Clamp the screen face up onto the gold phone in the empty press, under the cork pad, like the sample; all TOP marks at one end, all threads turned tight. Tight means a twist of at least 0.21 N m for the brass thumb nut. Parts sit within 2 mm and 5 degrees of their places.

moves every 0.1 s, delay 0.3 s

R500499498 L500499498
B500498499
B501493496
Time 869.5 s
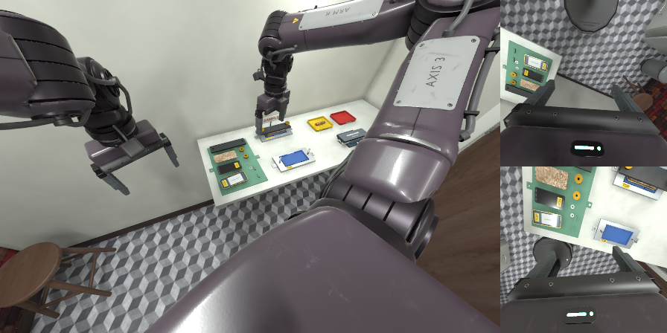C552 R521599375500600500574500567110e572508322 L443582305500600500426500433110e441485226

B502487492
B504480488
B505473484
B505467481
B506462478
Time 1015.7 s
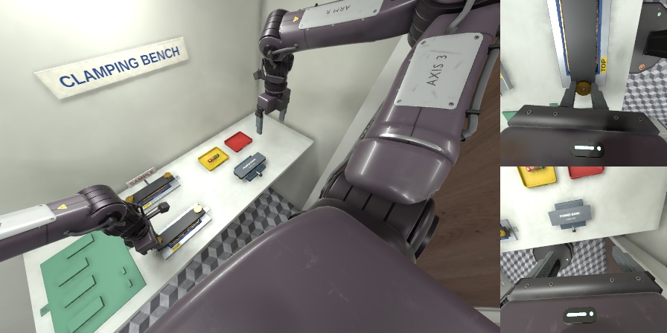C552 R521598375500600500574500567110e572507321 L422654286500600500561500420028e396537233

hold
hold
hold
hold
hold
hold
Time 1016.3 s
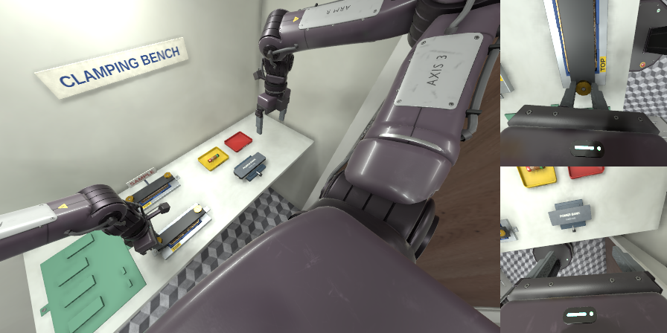C552 R521598375500600500574500567110e572507321 L422654286500600500559499419027e397537234

hold
L500500499501501500516
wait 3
L500496498
L501488499
L505482503500495500500
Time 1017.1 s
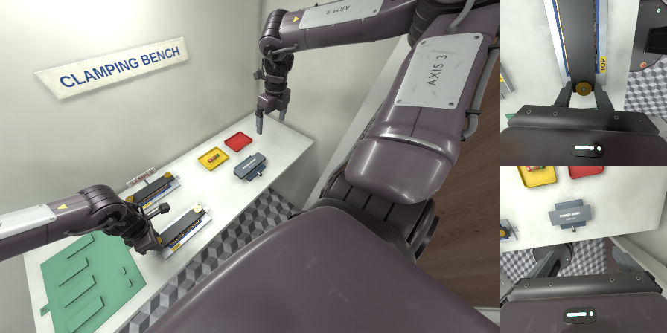C552 R521598375500600500574500567110e572507321 L422654286500600500558500419043e397537234

L513483512500480500500
L520488519500466500500
L521494521499457500500
L521497521500453500500
L520498520500452500500
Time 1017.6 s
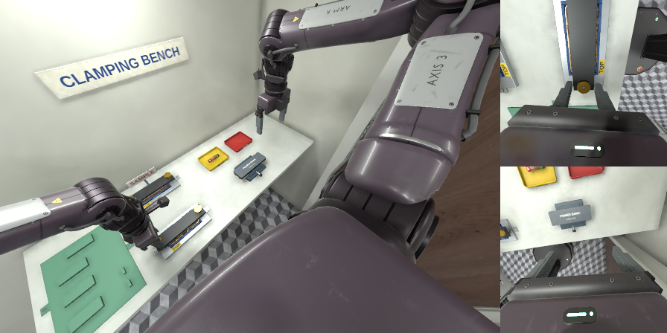C552 R521598375500600500574500567110e572507322 L426648290500600500573500432043e398536236

L520499519500452500500
L520499519500451501500
L521500519500451501500
Re496501502 L521500520501451500500e519514518
Re496501502 L521502520501453500500e523506519
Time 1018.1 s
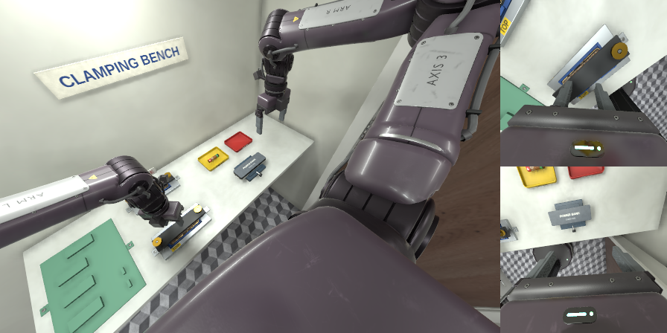C552 R521598375500600500574500567110e572507321 L437647302500600499599500514043e405546245

L522505521500459500500e527509522
L520510520500468500500e527515518
L512516512501483500500e519515513
L504517503
L500510498
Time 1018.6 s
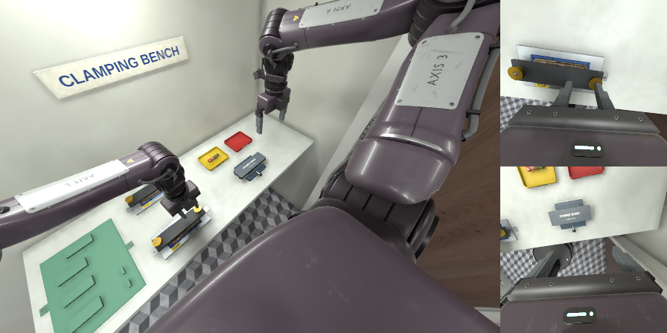C552 R521597375500600500574500567110e571507321 L449648314500600499555500583043e417552255

L500502499500500500460
L500499499500500500460
L500499499500501500460
hold
L500499498500500500466
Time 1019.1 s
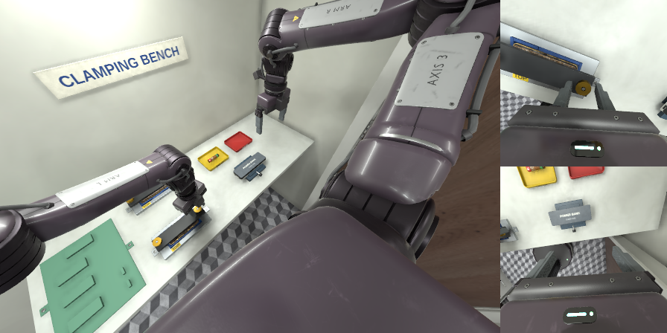C552 R521598375500600500574500567110e572507321 L451654316500600500547500588043e419556256

hold
hold
hold
hold
hold
hold
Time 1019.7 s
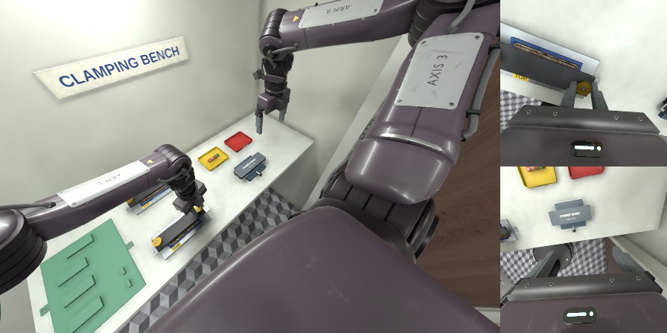C552 R521598375500600500574500567110e571507321 L451654316500600499547500588027e419555256

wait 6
L501499499501514500500
L501499499501527500500
L501499499500530500500
L501499499500529500500
L501499499500527500500
L500499499500525500500
